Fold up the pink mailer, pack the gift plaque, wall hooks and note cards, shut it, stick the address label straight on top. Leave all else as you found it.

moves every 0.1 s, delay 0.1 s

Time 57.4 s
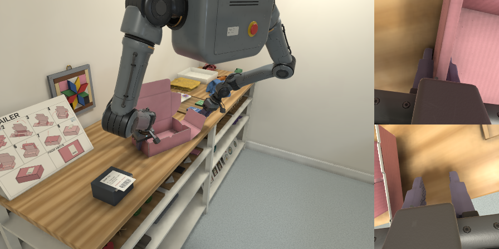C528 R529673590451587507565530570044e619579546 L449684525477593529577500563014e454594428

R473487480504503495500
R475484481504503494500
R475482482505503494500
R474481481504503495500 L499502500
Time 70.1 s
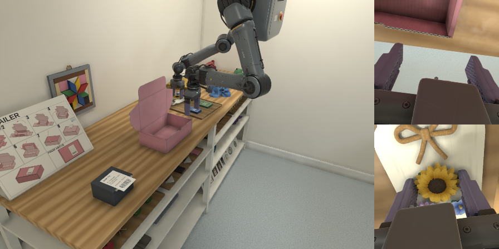C528 R492681686500600500418500557063e564578666 L515652567500600500551500586094e577588501

R501468498
R502455499
R506451495
R520463485
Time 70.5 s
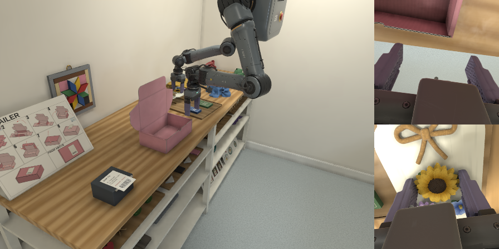C528 R493666685500600500418500557063e572583666 L515652567500600500551500586094e577588501

R534480475500499499500
R542493469500498499500
R543498468500498500500
R543501467500498500500
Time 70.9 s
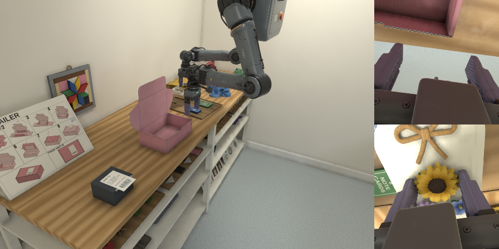C528 R511658673499600500416499555063e590595650 L515652566500600500551500586094e577588501

R543502466500498499500
R543502466499498499500
R543502466499498499500
R543502466
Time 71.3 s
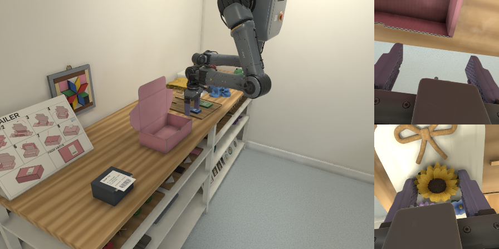C528 R528658661500600500415500552063e604598638 L515652566500600500551500586094e577588501

R541502468500498500500
R534502474
R524501481
R511501490
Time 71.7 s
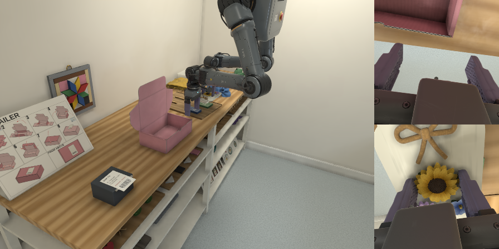C528 R545659648500600500414500550063e623597631 L515652566500600500551500586094e577588501

R503501497
hold
hold
B500501500
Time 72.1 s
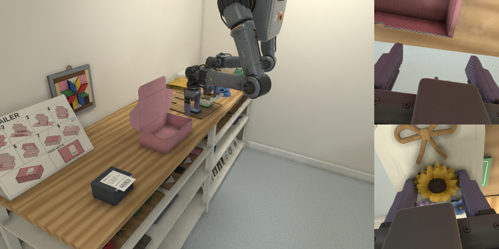C528 R547659647500600500414500551063e626597631 L515652567500600500551500586094e577588501

B499505498
B497512494
B494521490
B491529487
